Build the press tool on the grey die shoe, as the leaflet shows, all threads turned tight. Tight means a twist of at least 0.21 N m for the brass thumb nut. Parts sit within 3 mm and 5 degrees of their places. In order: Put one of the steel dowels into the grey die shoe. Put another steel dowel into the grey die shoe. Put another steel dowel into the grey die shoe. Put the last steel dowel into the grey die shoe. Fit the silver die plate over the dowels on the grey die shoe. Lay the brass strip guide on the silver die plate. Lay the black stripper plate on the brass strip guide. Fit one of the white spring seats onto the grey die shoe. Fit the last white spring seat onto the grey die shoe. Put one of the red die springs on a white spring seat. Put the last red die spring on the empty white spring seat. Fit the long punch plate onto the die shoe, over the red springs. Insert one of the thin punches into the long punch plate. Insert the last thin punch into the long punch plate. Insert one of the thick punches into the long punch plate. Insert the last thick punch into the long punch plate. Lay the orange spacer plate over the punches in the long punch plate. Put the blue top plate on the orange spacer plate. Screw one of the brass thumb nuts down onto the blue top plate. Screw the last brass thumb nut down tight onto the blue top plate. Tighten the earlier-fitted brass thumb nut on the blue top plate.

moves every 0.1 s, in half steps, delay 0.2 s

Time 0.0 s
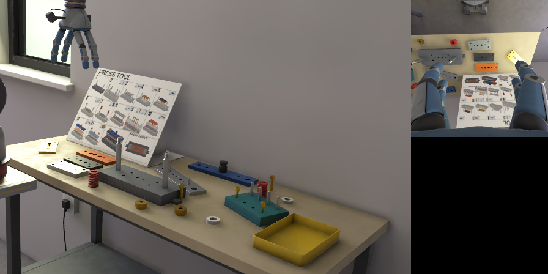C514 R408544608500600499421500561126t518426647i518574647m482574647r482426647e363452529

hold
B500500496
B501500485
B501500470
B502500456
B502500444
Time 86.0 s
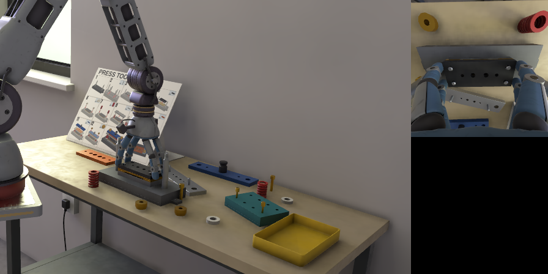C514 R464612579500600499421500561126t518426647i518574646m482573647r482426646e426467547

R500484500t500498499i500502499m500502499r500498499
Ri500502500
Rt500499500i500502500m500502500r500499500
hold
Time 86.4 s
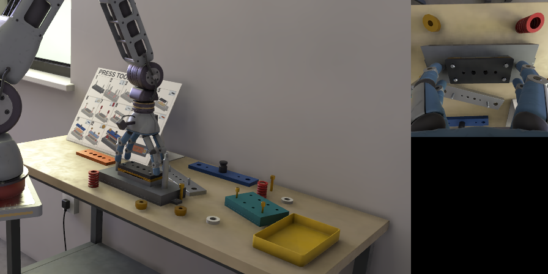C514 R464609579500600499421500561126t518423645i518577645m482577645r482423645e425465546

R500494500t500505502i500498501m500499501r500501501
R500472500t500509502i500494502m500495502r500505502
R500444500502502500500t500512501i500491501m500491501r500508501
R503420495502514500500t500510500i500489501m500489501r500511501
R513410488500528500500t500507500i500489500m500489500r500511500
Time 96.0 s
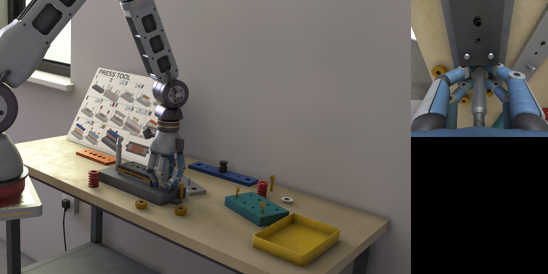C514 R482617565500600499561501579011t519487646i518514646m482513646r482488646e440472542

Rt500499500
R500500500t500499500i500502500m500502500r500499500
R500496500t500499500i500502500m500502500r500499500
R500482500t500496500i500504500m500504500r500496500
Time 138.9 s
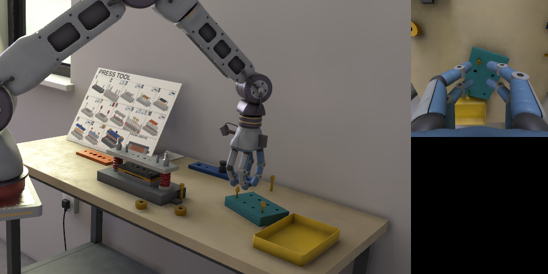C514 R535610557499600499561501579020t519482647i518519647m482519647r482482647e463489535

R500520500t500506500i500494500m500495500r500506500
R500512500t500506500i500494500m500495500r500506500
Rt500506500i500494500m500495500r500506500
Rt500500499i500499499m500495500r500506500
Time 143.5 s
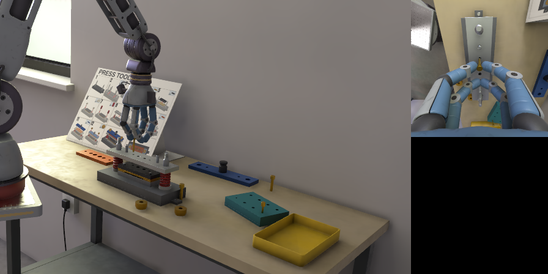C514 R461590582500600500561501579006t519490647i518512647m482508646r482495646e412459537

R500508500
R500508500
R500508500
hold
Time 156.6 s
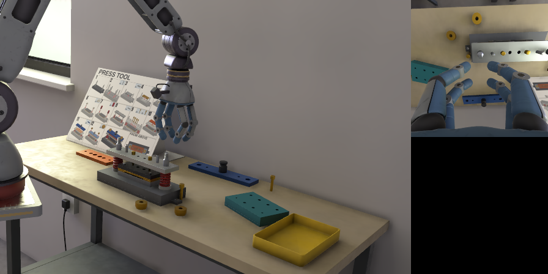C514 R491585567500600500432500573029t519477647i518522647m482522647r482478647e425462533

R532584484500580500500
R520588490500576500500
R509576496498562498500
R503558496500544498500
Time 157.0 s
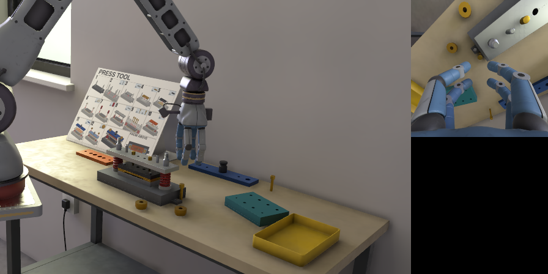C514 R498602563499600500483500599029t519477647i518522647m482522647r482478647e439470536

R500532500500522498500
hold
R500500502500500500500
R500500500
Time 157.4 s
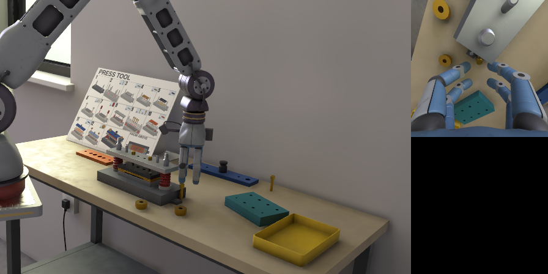C514 R499610562500600499504501600029t519477647i518522647m482522647r482478647e443473538

hold
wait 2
R500510500t500505500i500496500m500496500r500504500
R498520498t500506500i500494500m500495500r500505500
R498526498t500506500m500495500r500505500
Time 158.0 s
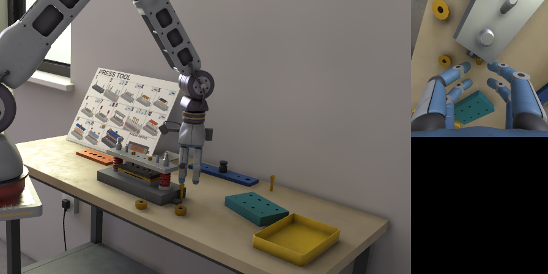C514 R499610562500600500503500600028t519478647i518522647m482522647r482478647e444473538

R500526500t500506500i500494500m500495500r500505500
R500520500t500506500i500494500m500495500r500505500
R500512500t500506500i500494500m500495500r500505500
Rt500506500i500494500m500495500r500505500
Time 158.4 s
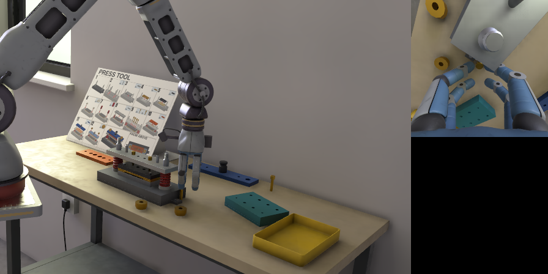C514 R499616562499600500503500600012t519487647i518514647m482515647r482485647e447476539

Rt500501499i500499499m500495500r500505500
Rm500495500r500505500
R500502500m500495500r500506500
Rm500495500r500506500
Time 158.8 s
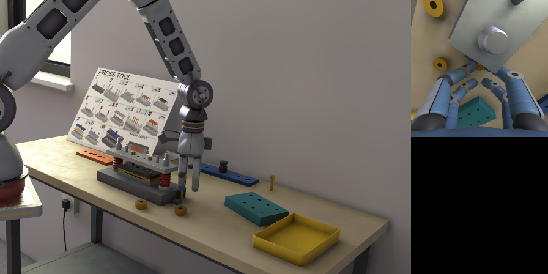C514 R499616562499600500503500600012t519487647i518515647m482510647r482490647e447476539

Rt500503499i500495499m500497499r500503499
Rt500507497i500490496m500493496r500506496
Rt500507498i500491497
Ri500491497r500506497
hold
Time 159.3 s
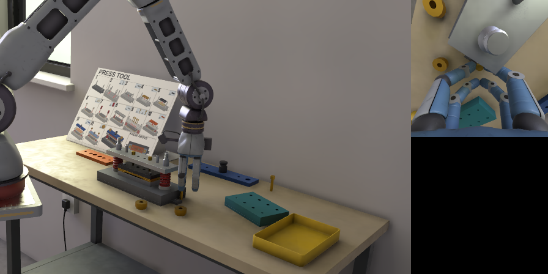C514 R499616562499600500503500600010t519488647i518514647m482506646r482494646e447476539

hold
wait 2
R500496500
R498472500500506500500
R498442500500514500500
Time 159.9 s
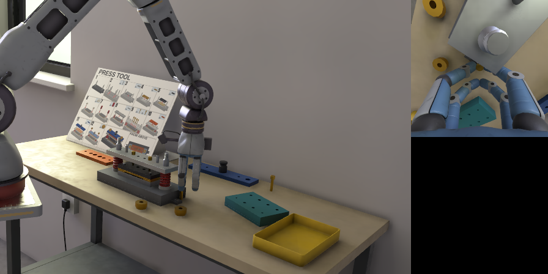C514 R499616562499600500503500600010t519488647i518514647m482506646r482494646e447476539

R495416503500522500500
R491400504500526500500
R482392507500530500500
R473396511500530500500
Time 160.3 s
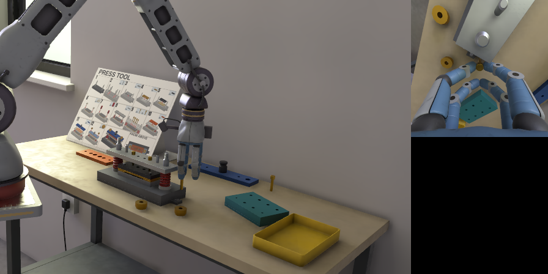C514 R498600563500600500517500598010t519488647i518514647m482506646r482494646e437468535

R457406520500530500500
R440422527500530502500
R422456533500530502500
R413496538500530502500
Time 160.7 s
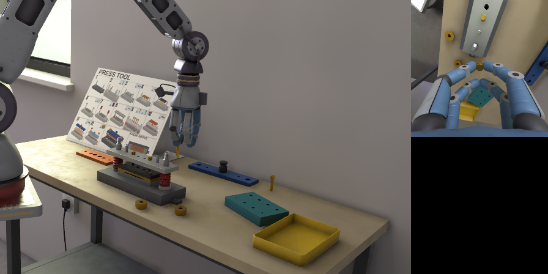C514 R491582566500600500536500593010t519488647i518514647m482506646r482494646e421460531

R419532537500528500500
R435554530500526500500
R460554518502518502500
R480540508502510502500
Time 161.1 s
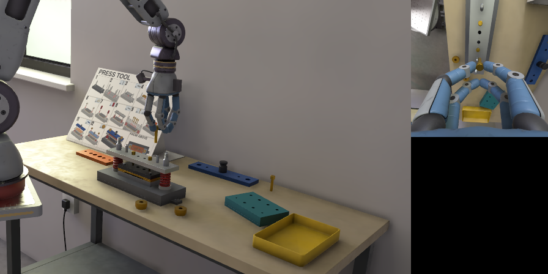C514 R474582573500600499555501584010t519488647i518514647m482506646r482494646e414458533

R493524503502506500500
R498512502
R500504500
hold
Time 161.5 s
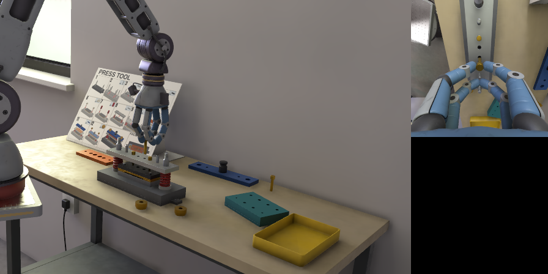C514 R470590575500600500561501579010t519488647i518514647m482506646r482494646e416459535

hold
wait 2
R500506498
R500510498
R500510498
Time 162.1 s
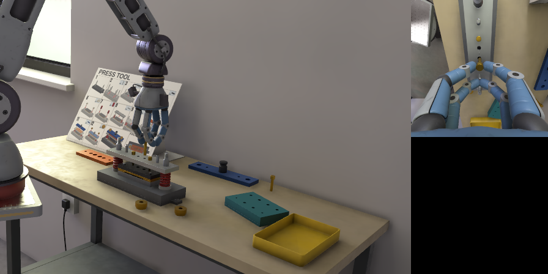C514 R470591575500600500561500579010t519488647i518514647m482506646r482494646e416459535

R500508500
R500508500
R500506500
hold
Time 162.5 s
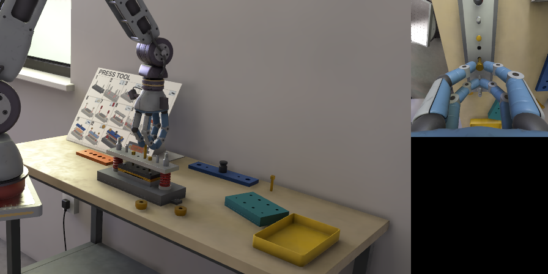C514 R470593575500600500561500579010t519488647i518514647m482506646r482494646e418460536

R500502500
hold
hold
hold
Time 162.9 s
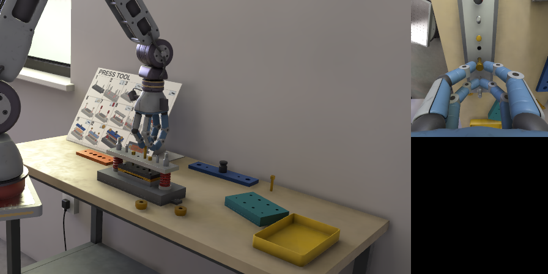C514 R470593575500600500561500579010t519488647i518514647m482506646r482494646e418460536

R500520500
R500538500
R500542502
R500528502
R500516500
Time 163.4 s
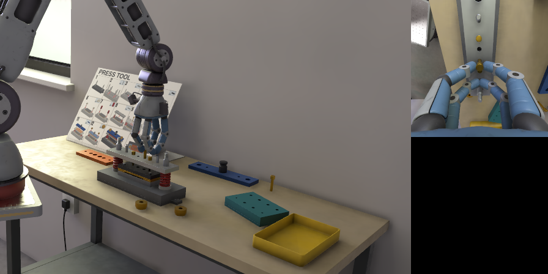C514 R470599575499600500561501579010t519488647i518514647m482506646r482494646e422462539

hold
hold
R500500500t500503499i500495499m500497499r500503499
Rt500499500i500499500m500499500r500501500
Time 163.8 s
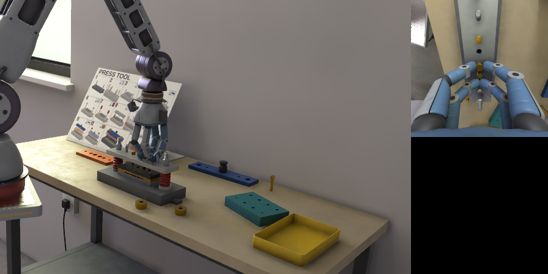C514 R470601575499600500561500579010t519488647i518514647m482506646r482494646e423463540

Ri500501500m500501500r500499500
hold
Rt500499500i500502500m500501500r500499500
R500496500m500501500r500498500
R502474500498498500500t500495500i500506500m500505500r500495500
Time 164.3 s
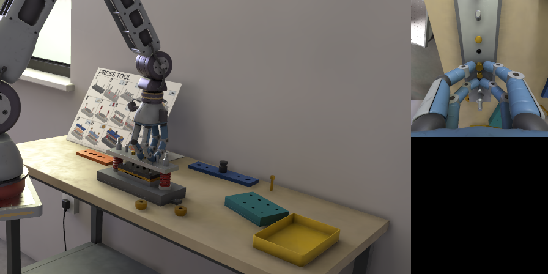C514 R470601575500600500561500579012t519486647i518515647m482507646r482492646e423463540

R510450502500494500500t500492499i500508499m500511500r500489500
R539442510500490500500t500492499i500508499m500513500r500487500
R568450516500484500500i500505500m500511501
R591468522500480500500t500498500i500501500
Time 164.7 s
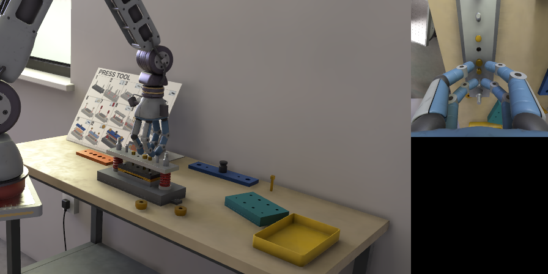C514 R471594575500600500559500581024t519480647i518520647m482514646r482486646e420461537

R601484526500480500500
R609500528500480500500
R609506528500480500500
R609514526500480500500
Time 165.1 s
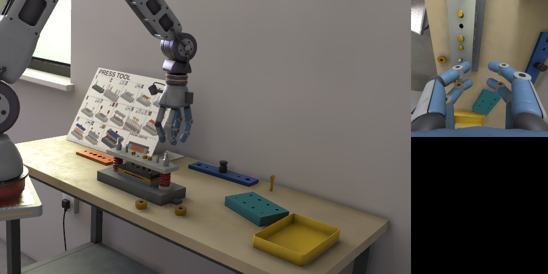C514 R494588581499600500546501589030t519477646i518523647m482522647r482478646e431466541

R607518528500478498500
R605520527500478498500
R605524527500480498500
R605528525500480498500
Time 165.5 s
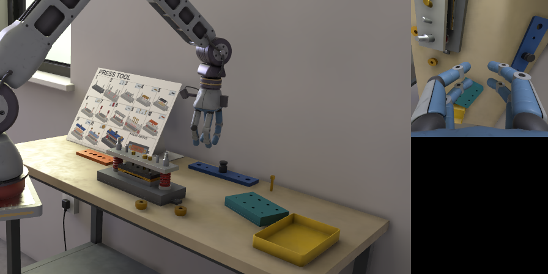C514 R516592586499600500531501595030t519477646i518523647m482522647r482478646e446478546

R605530525500480498500
R603534527500480498500
R601538526500480498500
R593542523500480498500
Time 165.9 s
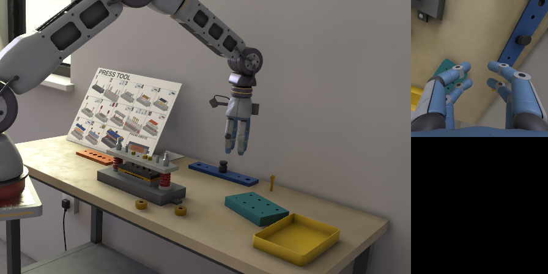C514 R538598592499600499517501599030t519477646i518523647m482522647r482478646e462496552

R582544521500482498500
R552542515500488498500
R525534507500494498500
R508516502
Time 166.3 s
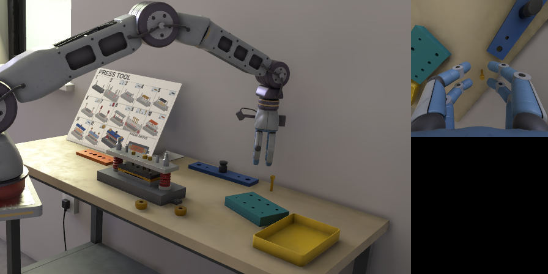C514 R554606595499600499505501600030t519477646i518523647m482522647r482478646e473517555

hold
hold
R500500502
hold
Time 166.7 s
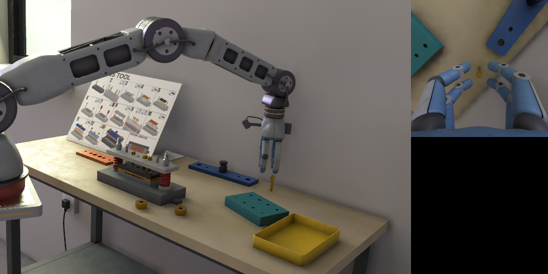C514 R556610596500600499504501600030t519477646i518523647m482522647r482478646e474519556

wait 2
R498510500t500503500i500497500m500496500r500503500
R496520497t500505500i500495500m500495500r500504500
R498528500m500495500
R500528500t500505500i500495500m500495500r500504500
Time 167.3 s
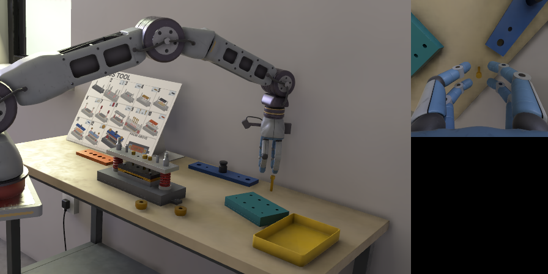C514 R555611596500600499504501600027t519478646i518522647m482521647r482479646e474519556

R500522500t500505500i500495500m500495500r500504500
R500514500t500505500i500495500m500495500r500504500
R500506500t500505500i500495500m500494500r500504500
Rt500505500i500495500m500494500r500504500
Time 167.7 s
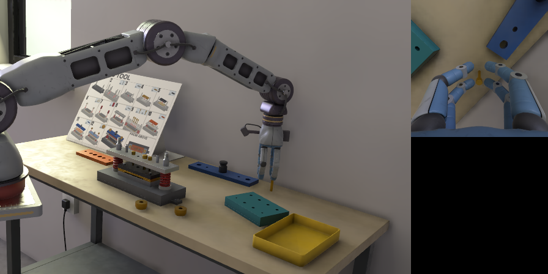C514 R555616596500600499504501600015t519485646i518516647m482515647r482484646e475521556

Rt500505500i500495500m500499499r500499500
Rt500505500i500495500m500500499
Rt500505500i500495500
Rt500504500i500495500
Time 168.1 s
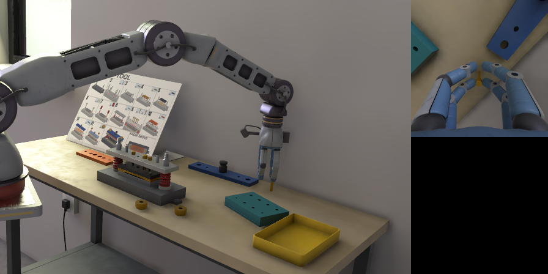C514 R555617596500600499504501600002t519492646i518510647m482512647r482484647e475521556

Rt500501499i500497499m500496499r500503499
Rt500503497i500493496m500492497r500508497
Rt500502498i500496497m500494498r500506498
Rt500503499i500496498m500494498r500506499
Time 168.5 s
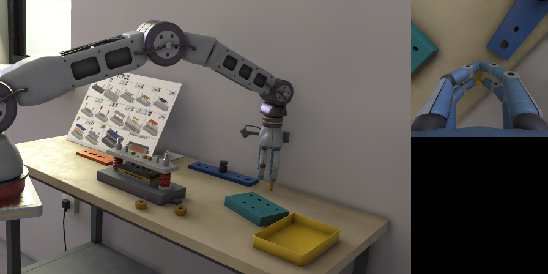C514 R555617596500600499504501600000t519493646i518507646m482511646r482484646e475521556

hold
hold
hold
R498498500
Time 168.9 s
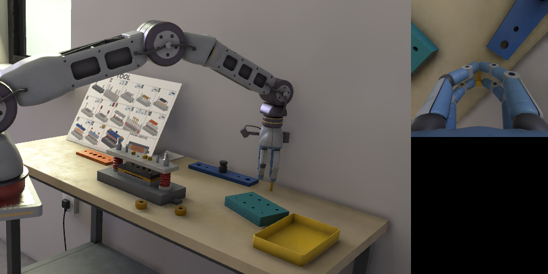C514 R555617596500600499504501600000t519494646i518507646m482511646r482485647e475521556

R490484498500502500500
R478468498500504500500
R452456494500510500500
R424456491500514500500
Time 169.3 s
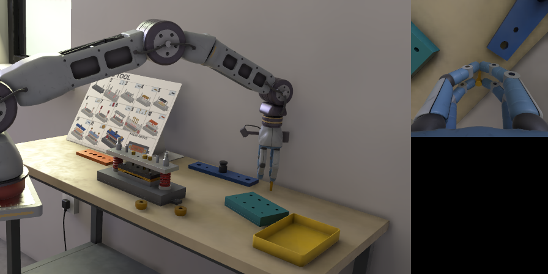C514 R554615596500600499505501600000t519494646i518507646m482511646r482485647e473517556

R409456488500518500500
R403462487500518502500
R400464488500518502500
R398466490500518502500
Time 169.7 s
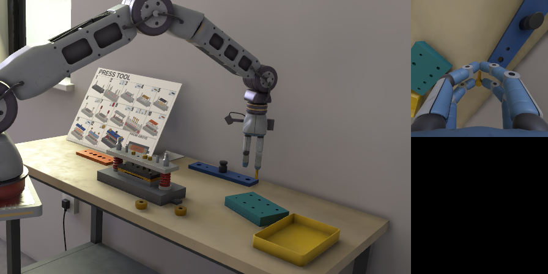C514 R535605593500600500517500599000t519494646i518507646m482511646r482485647e461496553

R398468488500520502500
R399470486500520500500
R399472486500518500500
R398472488500518502500
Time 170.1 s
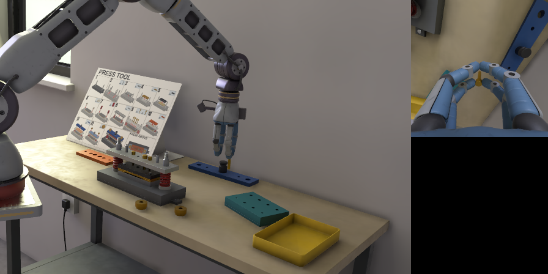C514 R516598591500600500529501596000t519494646i518507646m482511646r482485647e447480550

R398474488500518502500
R398476488500518502500
R396478487500518502500
R396478487500518502500
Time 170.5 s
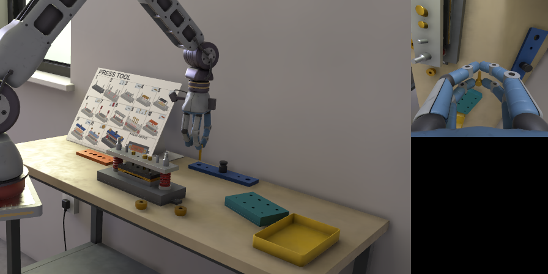C514 R495593588500600500541500591000t519494646i518507646m482511646r482485647e432469545

R396480487500518502500
R398486488500518502500
R402492488500518502500
R415500489500516500500t500502499
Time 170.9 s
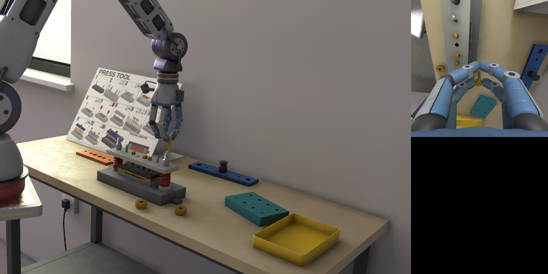C514 R473588586500600499553501585000t519494646i518507646m482511646r482485647e417461540

R446510493500510500500
R476516497500504502500
R492514498
R498508500
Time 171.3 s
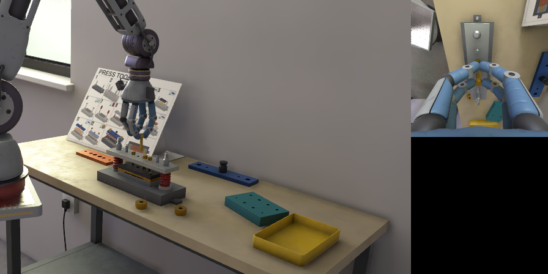C514 R458589584500600499561501579000t519494646i518507646m482511646r482485647e411458537

hold
hold
hold
hold
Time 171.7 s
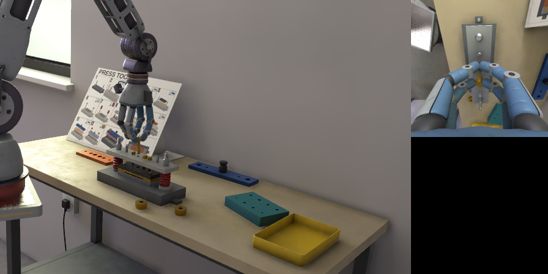C514 R458590584499600499561501579000t519494646i518507646m482511646r482485647e411458538

Ri500497498
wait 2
R498504502i500496499
R498508502
R498508500
R500508498
R500508500
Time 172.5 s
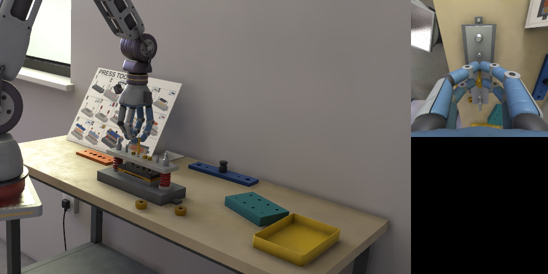C514 R458591584499600499561501579000t519494646i518507646m482511646r482485647e412459539

R500508500
hold
hold
hold
